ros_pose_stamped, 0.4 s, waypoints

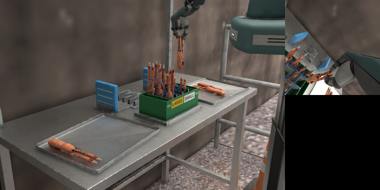R 337 -319 336, -10 -18 -98, 82 -57 2, 12, tips 16 27 124, 15 66 125, 7 44 67. Base. Camera 242 1052 522, 18 -93 -32, -98 -19 0
pose: {position: {x: 0.3367, y: -0.3190, z: 0.3364}, orientation: {x: 0.881, y: 0.462, z: -0.087, w: 0.059}}
gripper: {position: 0.0122}
thumb: {thumb_x: 0.0160, thumb_y: 0.0275, thumb_z: 0.1241}
index: {index_x: 0.0150, index_y: 0.0656, index_z: 0.1253}
middle: {middle_x: 0.0068, middle_y: 0.0438, middle_z: 0.0669}
base: {forward: 0.0000, left: 0.0000, turn_left: 0.000}

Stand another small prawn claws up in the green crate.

pose: {position: {x: 0.3328, y: -0.3260, z: 0.2728}, orientation: {x: 0.907, y: 0.414, z: -0.061, w: 0.040}}
gripper: {position: 0.0000}
thumb: {thumb_x: 0.0161, thumb_y: 0.0313, thumb_z: 0.1232}
index: {index_x: 0.0154, index_y: 0.0616, index_z: 0.1243}
middle: {middle_x: 0.0068, middle_y: 0.0439, middle_z: 0.0667}
base: {forward: 0.0001, left: 0.0000, turn_left: 0.000}
